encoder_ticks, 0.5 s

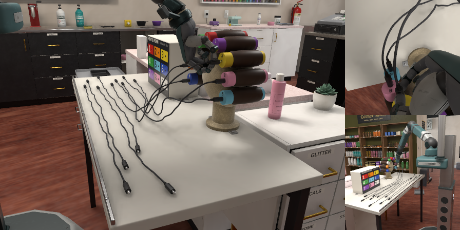R joints 31 50 91 4 -151, 636 -377 225, 62 -70 -35, 0 45 -89, 2, tips 17 33 107, 20 56 110, 7 45 63. Torso joints 787. Camera 254 -1036 370, 34 87 -36, 93 -36 2
2398,2620,3083,2092,328,2,17,33,107,20,56,110,7,45,63,787

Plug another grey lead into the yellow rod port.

2395,2629,3086,2049,320,0,19,49,97,24,35,92,7,45,63,787
